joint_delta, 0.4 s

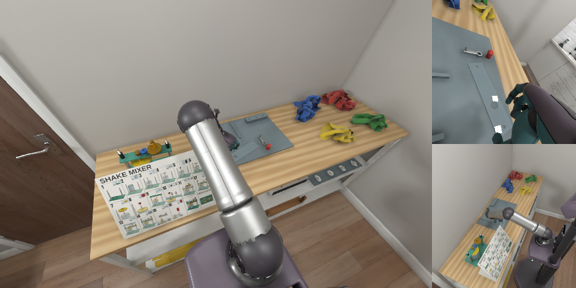R joints -7 64 -24 71 -12 65 129, 572 -169 85, 4 -3 -100, -62 -78 0, 38, tips 15 10 114, 15 83 115, 6 44 74, -10 40 66, -21 39 59. Torso joints 809. Base. Camera 16 125 832, 61 -25 -75, -37 -93 0

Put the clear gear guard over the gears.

R586583491373581607584501t500500500i500500500m500500500r500500500l500500500 B500500500
